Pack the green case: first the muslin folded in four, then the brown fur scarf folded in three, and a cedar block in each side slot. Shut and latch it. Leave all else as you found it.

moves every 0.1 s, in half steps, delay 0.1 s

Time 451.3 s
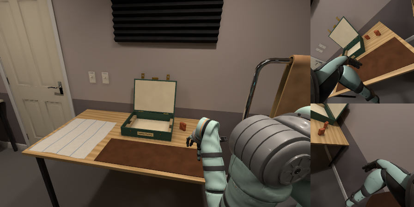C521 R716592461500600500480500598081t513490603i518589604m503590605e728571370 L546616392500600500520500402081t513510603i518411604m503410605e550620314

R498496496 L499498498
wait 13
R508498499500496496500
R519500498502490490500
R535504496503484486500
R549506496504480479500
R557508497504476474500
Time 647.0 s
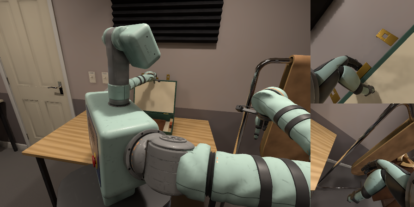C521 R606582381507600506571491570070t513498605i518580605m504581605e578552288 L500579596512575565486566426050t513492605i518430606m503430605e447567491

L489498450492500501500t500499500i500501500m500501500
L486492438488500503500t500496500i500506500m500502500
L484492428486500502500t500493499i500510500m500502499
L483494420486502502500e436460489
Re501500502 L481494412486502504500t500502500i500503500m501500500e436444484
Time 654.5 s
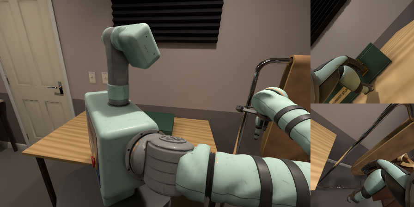C521 R606582380507600506571491570070t513498605i518580605m504581605e578552288 L510666487512579561485562423043t513488605i518432605m503433605e433621461

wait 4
L500496500
Lm501498499
hold
hold
L494492487
L484486474m500497501
L465480465m499500501
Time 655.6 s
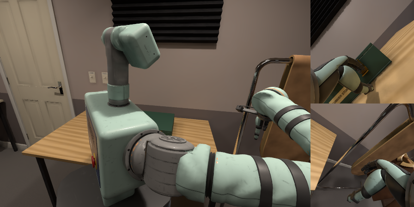C521 R606582380507600506571491570070t513498605i518580605m504581605e578552288 L510666486512579560485562423044t513488605i518432605m504432604e432621461

L446472460e451496488
L426466465e436484493
L414464472m500501500e423472494
L408464483e420462498
L408466494e422452501
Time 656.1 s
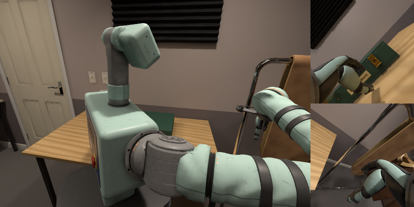C521 R606582380507600506571491570070t513498605i518580605m504581605e578552288 L494658477512579560484561422044t513488605i518432605m503432605e417618458

L411470510
L412472528e426428506
L413478540e429422502
L414484548e434422494
L416494547e438430483
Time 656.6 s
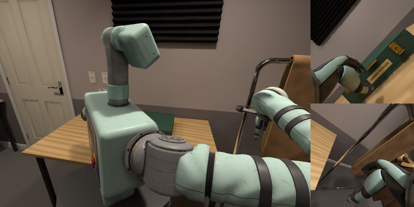C521 R606582381507600506571491570070t513498605i518580605m504581605e578552288 L469651481512579560484561422044t513488605i518432605m503432605e396599459

L421504543e448444475
L436518532e467472475
L455530522e480498474
L478538514e491522474
L493542509
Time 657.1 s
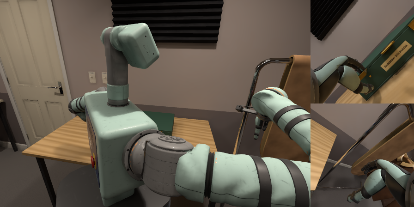C521 R605582380507600506571491570070t513498605i518580605m504581605e578553288 L451654492512579560484561423044t513488605i518432605m503432605e384587454

L500540515
L502532521
L505522522
L504514520
L502506514
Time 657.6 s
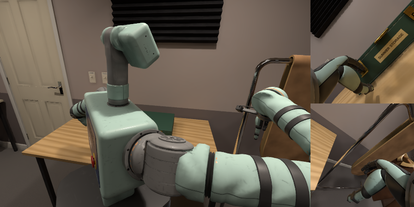C521 R606582381507600506571491570070t513498605i518580605m504581605e578552288 L450665497512579561484562423044t513488605i518432605m503432605e387594452

L500502509
hold
L501498502
Lm500498500
hold
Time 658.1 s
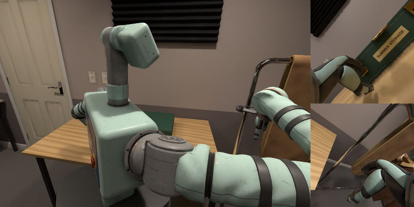C521 R606582380507600506571491570070t513498605i518580605m504581605e578552288 L451666499512579561485562423043t513488605i518432605m503434605e388595453

L500498500m500497500
L501496493
L504492483t500502500i500498500m500495501
L505486467
L511480454t500503499i500498500m500498500e493504488
L523472448497500499500t500504500i500497500m500498500
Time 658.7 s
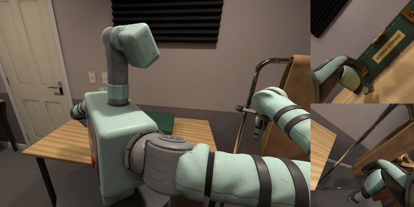C521 R606582381507600506571491570070t513498605i518580605m504581605e578552288 L452664494512579560485561423047t513490605i518431605m503430606e387596451

L535462445496500500500t500503500
L546454445t500505500i500495500m500496500
L550450445498500501500t500503500i500498500m500498500e509528485
L548452451496500502500t500504500i500497500m500497500
L542458456496502500500t500502500
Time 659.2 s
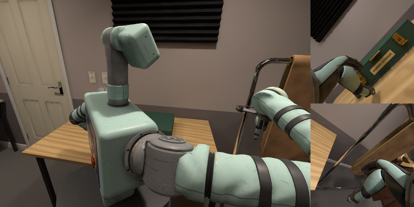C521 R606582380507600506571491570070t513498605i518580605m504581605e578553288 L464653479511581558485559421056t513495605i518426605m503426605e387601447

L528470468497502499500
L514482483
L506490493500500500500
hold
hold
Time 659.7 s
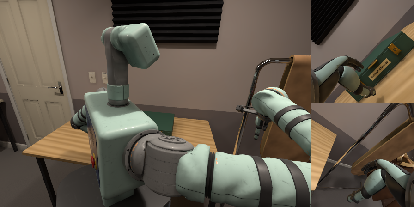C521 R606582380507600506571491570070t513498605i518580605m504581605e578553288 L470648473511582556484557419059t513497605i518425605m503425606e390606443

hold
hold
hold
hold
hold
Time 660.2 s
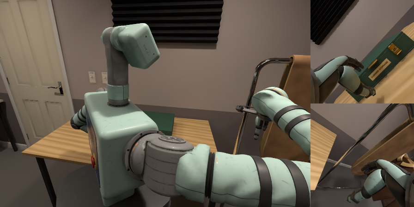C521 R606582380507600506571491570070t513498605i518580605m504581605e578553288 L470648473511582556484557420059t513497605i518425605m503425606e390606443

hold
hold
hold
hold
hold
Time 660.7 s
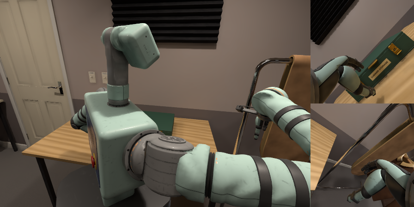C521 R606582380507600506571491570070t513498605i518580605m504581605e578553288 L470648473511582556484557420059t513497605i518425605m503425606e390606443

done
